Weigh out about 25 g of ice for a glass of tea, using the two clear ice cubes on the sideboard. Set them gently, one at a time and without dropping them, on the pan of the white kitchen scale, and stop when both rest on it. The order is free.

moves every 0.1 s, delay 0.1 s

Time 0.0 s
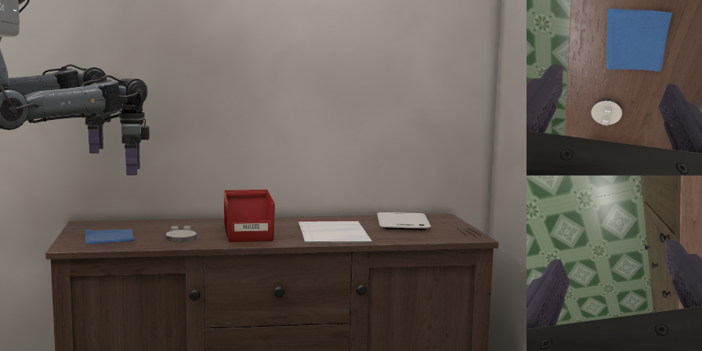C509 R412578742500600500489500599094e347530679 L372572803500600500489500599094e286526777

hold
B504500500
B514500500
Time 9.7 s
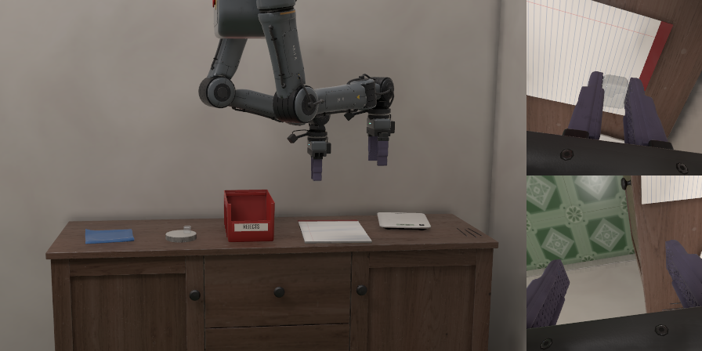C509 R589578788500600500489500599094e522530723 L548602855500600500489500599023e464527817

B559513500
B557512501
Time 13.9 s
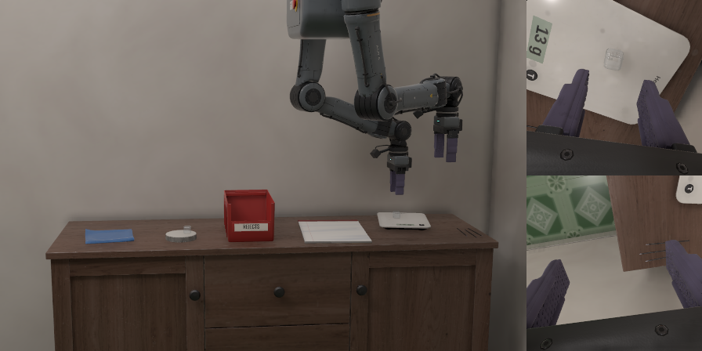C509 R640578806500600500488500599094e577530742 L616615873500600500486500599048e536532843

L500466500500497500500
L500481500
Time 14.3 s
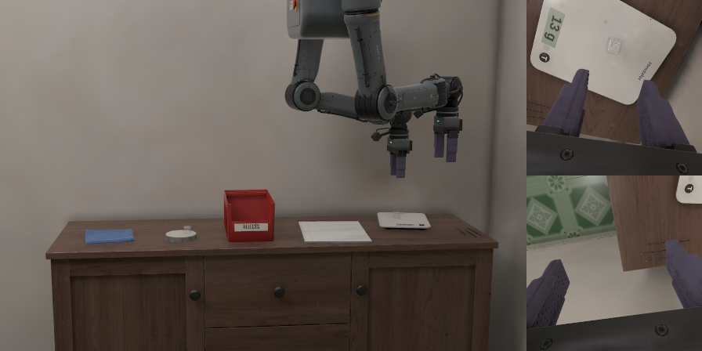C509 R640578806500600500488500599094e577530742 L616602873501600500483500598048e532531843

L500500500
hold
B496499500
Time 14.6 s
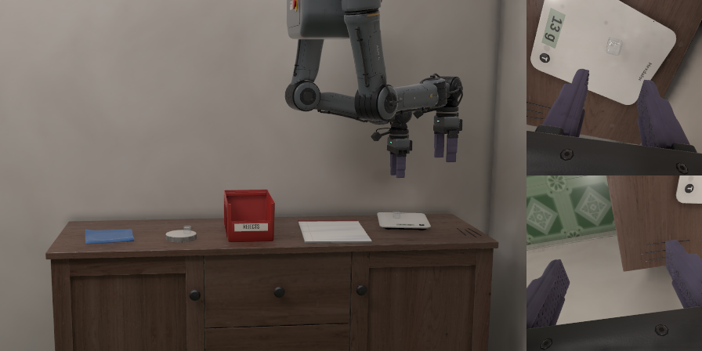C509 R640578806500600500488500599094e577530742 L616602873501600500483500599048e532531843

B491498500
B485497500
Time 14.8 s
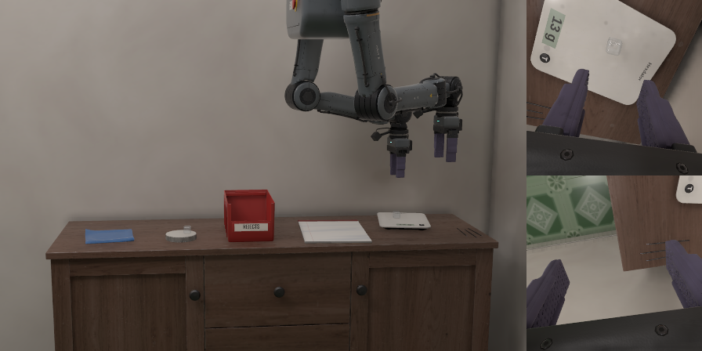C509 R640578806500600500488500599094e576530742 L615602873501600500483500599048e531531843

B478496500
B472494501
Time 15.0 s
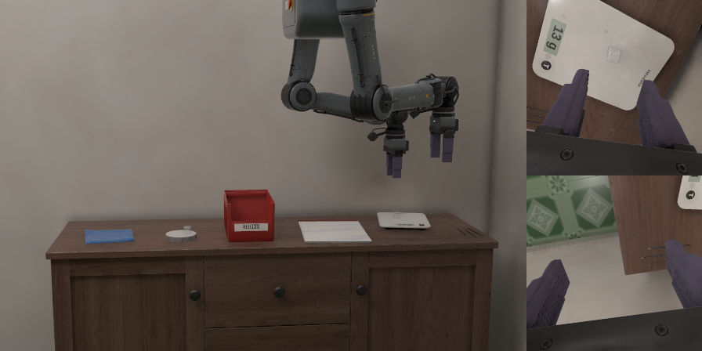C509 R636578805500600500488500599094e573530741 L612602872501600500483500599048e528531842

B467493501
B461492501
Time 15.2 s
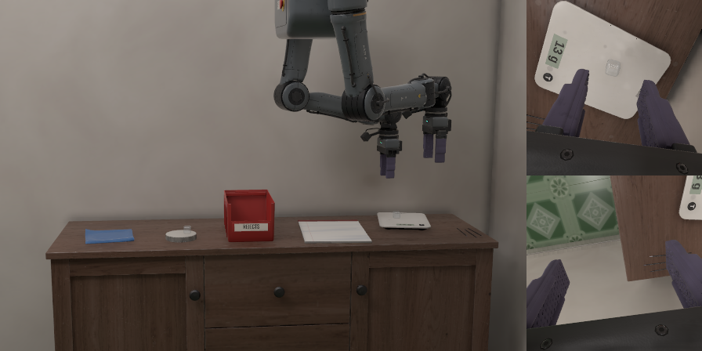C509 R629578803500600500488500599094e568530739 L605602870500600500483500598048e523531840

B456491500
B451490500
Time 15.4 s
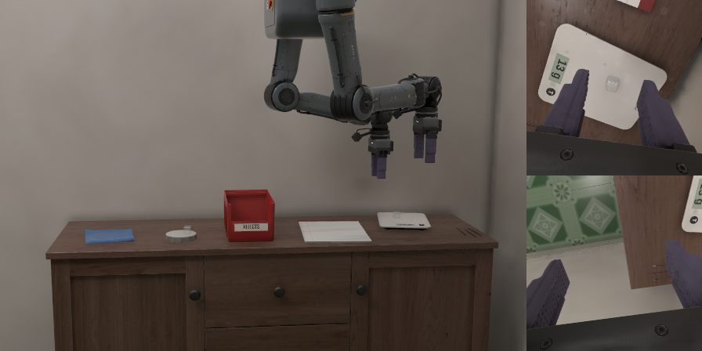C509 R621578800500600500488500599094e560530736 L596602867501600500483500598048e514531837

B447489501
B443488501
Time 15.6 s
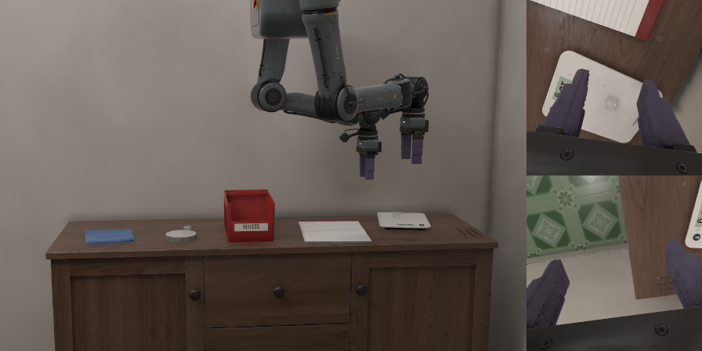C509 R610578796500600500488500599094e549530733 L585602863501600500483500598048e504531834

B440487501
B437486501
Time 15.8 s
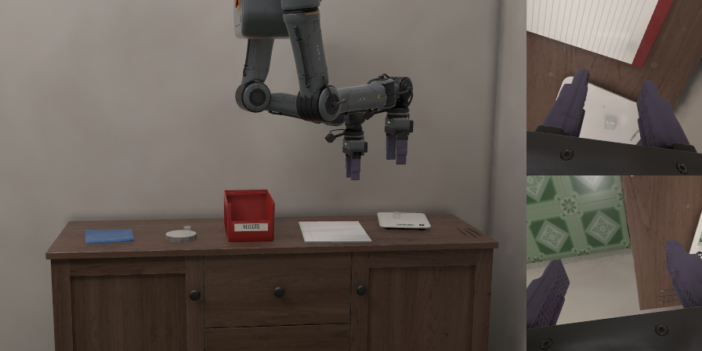C509 R597578792500600500488500599094e537530729 L573602859501600500482500598048e492531829

B434486501
B432486501
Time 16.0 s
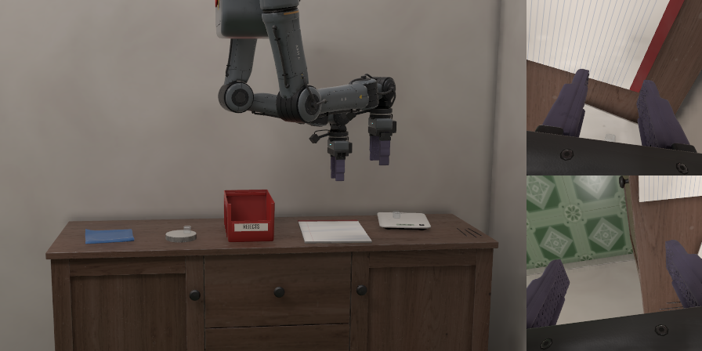C509 R584578787500600500488500599094e524530724 L559602854501600500482500598048e478531825

B430486501
B430485501
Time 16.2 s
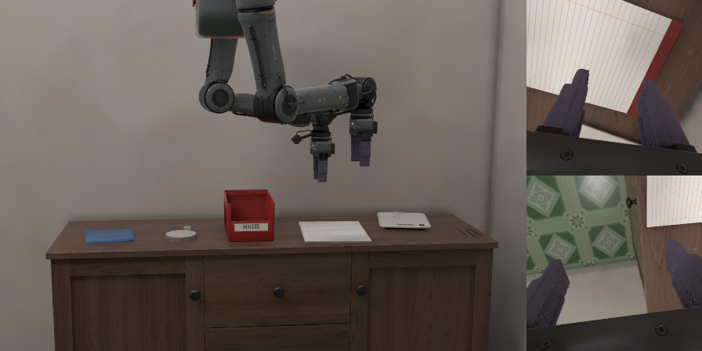C509 R568578783500600500487500599094e509530719 L544602850500600500482500598048e464531820

B430485501
B430485501
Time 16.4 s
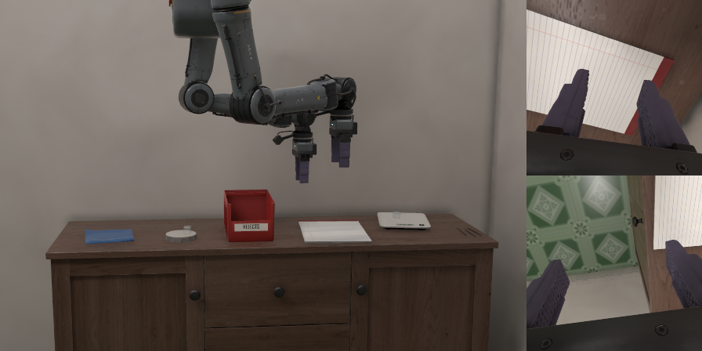C509 R553578777500600500487500599094e494530714 L528602844500600500482500598048e448531815

B431486501
B432486501
